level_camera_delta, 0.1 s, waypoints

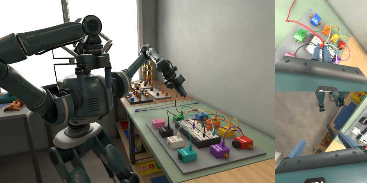R -149 151 592, 0 100 0, 55 0 83, 110. L 255 293 964, 58 81 6, 56 -34 -75, 10. Base. Camera 519, -1 27 96, 100 3 0

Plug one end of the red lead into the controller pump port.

R500500500500500500500 L524518412523556498490 B500500500
